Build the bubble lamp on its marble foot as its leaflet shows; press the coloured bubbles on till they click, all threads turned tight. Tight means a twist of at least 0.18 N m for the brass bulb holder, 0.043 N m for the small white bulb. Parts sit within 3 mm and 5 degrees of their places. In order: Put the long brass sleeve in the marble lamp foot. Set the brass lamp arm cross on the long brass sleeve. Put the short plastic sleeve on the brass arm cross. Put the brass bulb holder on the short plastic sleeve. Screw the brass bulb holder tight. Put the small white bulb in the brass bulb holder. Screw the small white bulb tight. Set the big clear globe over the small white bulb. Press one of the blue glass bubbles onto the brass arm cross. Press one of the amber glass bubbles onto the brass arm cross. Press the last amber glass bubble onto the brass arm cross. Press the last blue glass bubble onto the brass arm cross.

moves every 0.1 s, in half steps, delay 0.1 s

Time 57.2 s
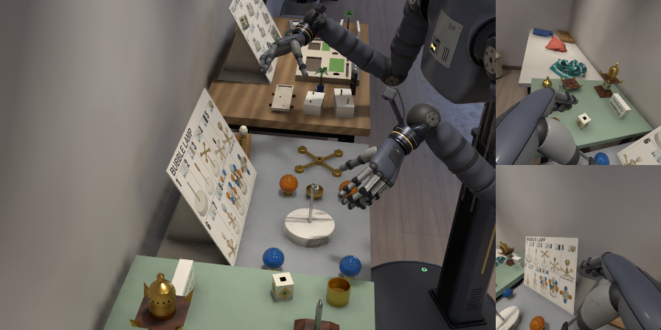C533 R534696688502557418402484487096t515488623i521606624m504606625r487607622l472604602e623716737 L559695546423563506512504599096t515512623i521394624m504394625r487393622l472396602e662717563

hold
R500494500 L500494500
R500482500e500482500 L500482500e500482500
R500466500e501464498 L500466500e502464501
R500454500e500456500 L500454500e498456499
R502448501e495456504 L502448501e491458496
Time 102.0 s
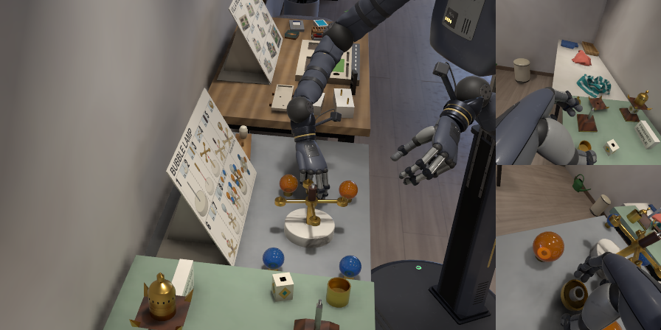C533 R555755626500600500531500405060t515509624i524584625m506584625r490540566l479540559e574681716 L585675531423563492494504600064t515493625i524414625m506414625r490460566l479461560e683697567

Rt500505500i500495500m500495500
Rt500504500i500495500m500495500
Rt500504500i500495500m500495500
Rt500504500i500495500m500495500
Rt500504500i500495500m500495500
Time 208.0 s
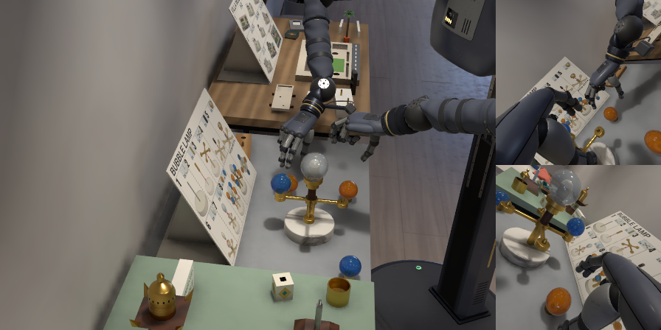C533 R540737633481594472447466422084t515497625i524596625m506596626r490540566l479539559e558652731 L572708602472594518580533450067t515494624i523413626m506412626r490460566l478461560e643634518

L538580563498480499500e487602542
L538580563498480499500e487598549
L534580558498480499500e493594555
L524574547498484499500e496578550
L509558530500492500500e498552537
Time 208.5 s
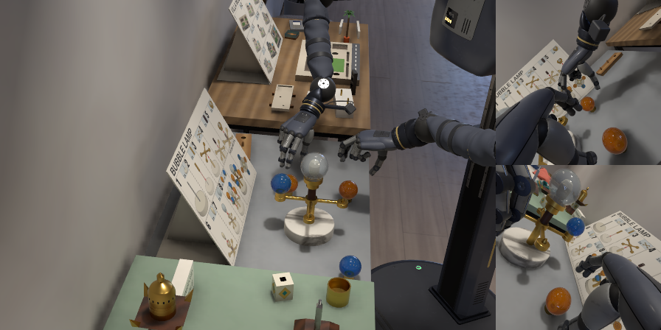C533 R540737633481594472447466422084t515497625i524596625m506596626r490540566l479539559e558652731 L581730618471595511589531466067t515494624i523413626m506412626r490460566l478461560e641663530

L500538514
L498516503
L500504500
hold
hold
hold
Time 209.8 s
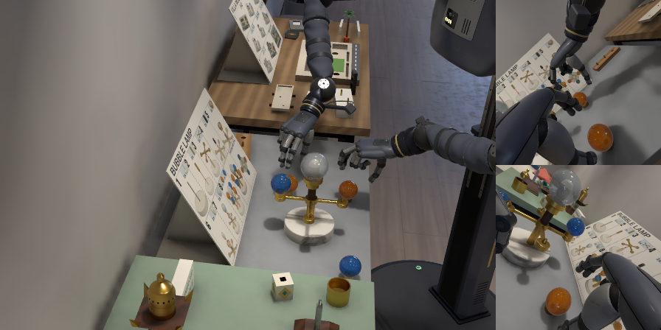C533 R540738633481594472447466422084t515497625i524596625m506596626r490540566l479539559e558652731 L581736621470595511590532469067t515494624i523413626m506412626r490460566l478461560e641670535

L490544508t500495500i500502500m500503499r500499500l501500500
L487546508t500502500i500499500m500499500r500500501e490518522
L490542505t500505500i500498500r500500501
L489532502i500499500m500499500
L492524502
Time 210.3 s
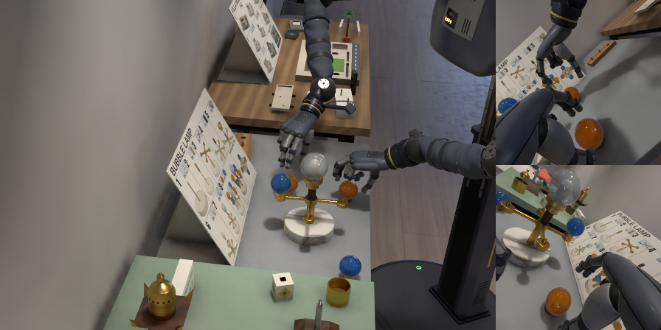C533 R540738633481594472447466422084t515497625i524596625m506596626r490540566l479539559e558652731 L579747622470595511589532468063t515492625i524414626m506414625r490460566l479461560e639675540

L496516502
L499508502
hold
hold
Lt500496500i500504500m500504500
Lt500495500m500505500
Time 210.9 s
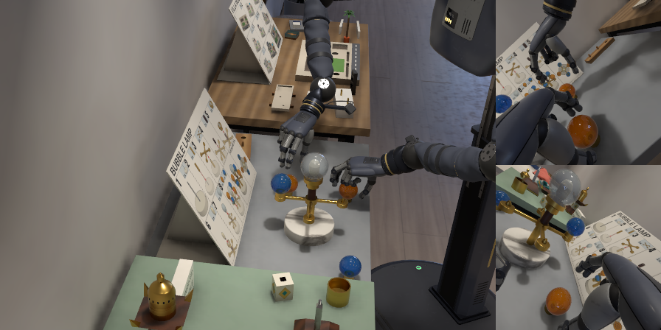C533 R540738633481594472447466422084t515497625i524596625m506596626r490540566l479539559e558652731 L577751623470595511589532468064t515493625i524414626m506414625r490460566l479461560e640677542

Li500505500m500505500
Lt500496500i500505500m500505500
Lt500496500i500505500m500505500
Lt500496500i500505500m500505500
Lt500496500i500505500m500505500
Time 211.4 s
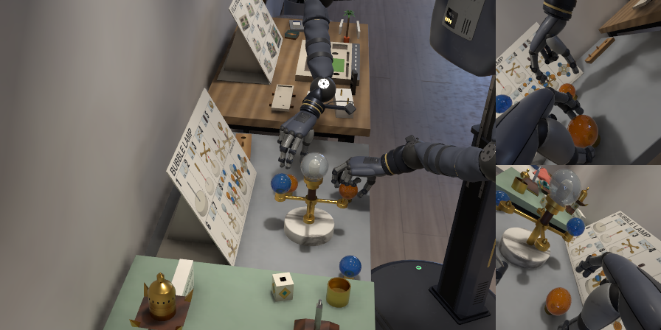C533 R540738633481594472447466422084t515497625i524596625m506596626r490540566l479539559e558652731 L577751623470595511589532468050t515486625i523421626m506422625r490460566l479461560e640677542

Lt500501500i500505500m500499500
Lt500493499i500503499m500503499r500500499
Lt501477495i499509498m500510497r500500497l500500498
Lt503463490i498516496m500517495
L500500500t504461487i498519495m500518494r500500497l501500497
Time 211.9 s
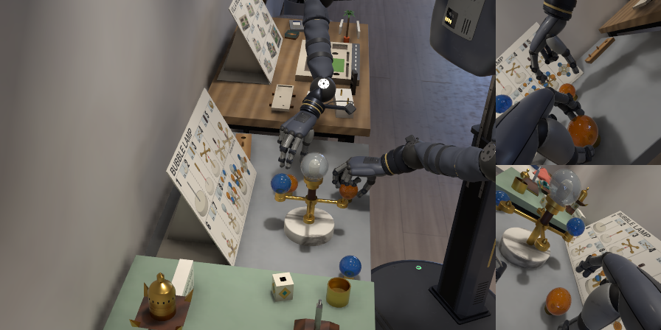C533 R540738633481594472447466422084t515497625i524596625m506596626r490540566l479539559e558652731 L577751623470595511589532468045t515484624i524425625m506424625r490460565l479461559e640677542

Lt504461488i498521495m499520494r500500497
Lr500500497l501499497
Lt504461487r500500497
Lr500500497l500500498
Lr500499497l500500498
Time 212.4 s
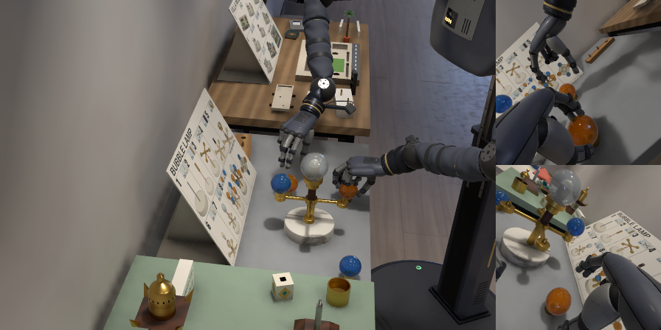C533 R540738633481594472447466422084t515497625i524596625m506596626r490540566l479539559e558652731 L577751623470595511589532468043t515483624i524425625m505425625r490460560l479460554e640677542

hold
hold
L501478498i498521495r499499498l500499499
L502452497
L505428482500498500500e496460466
L510416466r500498499l500499499e503446452
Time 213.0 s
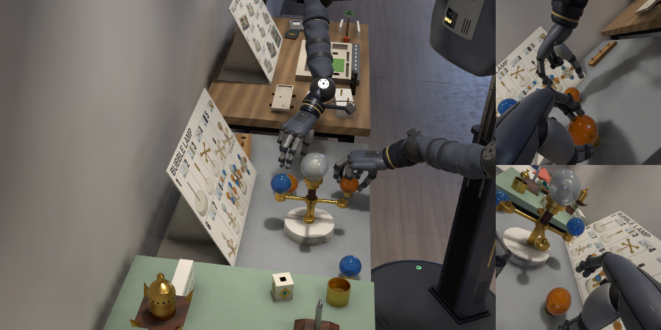C533 R540738633481594472447466422084t515497625i524596625m506596626r490540566l479539559e558652731 L578744622470595511589532468043t515483624i524425625m505425625r490459557l478459552e640675540

L513412454500496500500e516442446
L516414446
L509418439500496500500
L500424433500494500500
L489436426500492500500
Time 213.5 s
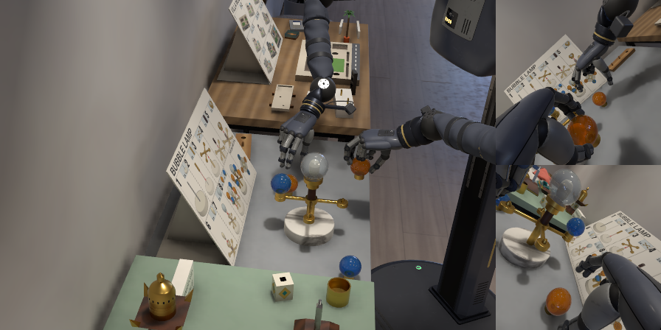C533 R540738633481594472447466422084t515497625i524596625m506596626r490540566l479539559e558652731 L581723609470595510590532471043t515483624i524425625m505425625r490457556l478458551e645659525

L474448419500490500500e533432464
L462462415498490499500
L453474414498490499500
L445484416500488500500
L437494421500488500500
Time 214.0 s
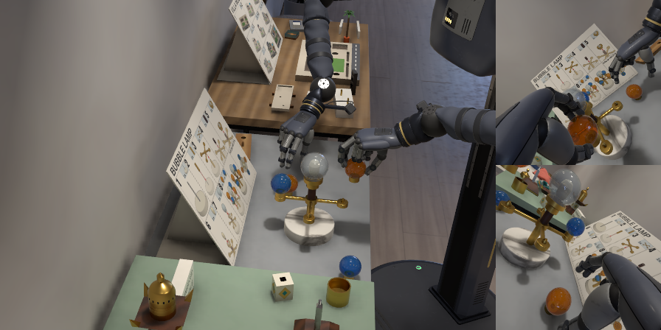C533 R540738633481594472447466422084t515497625i524596625m506596626r490540566l479539559e558652731 L573710587469595506593531479043t515483624i524425625m505425625r490457556l478458551e654643517

L427508436500490500500e472488503
L416522453500490500500e452504512
L414532470500492500500e442516519
L423538483500494500500e444524523
L449540490499496502500e462528521
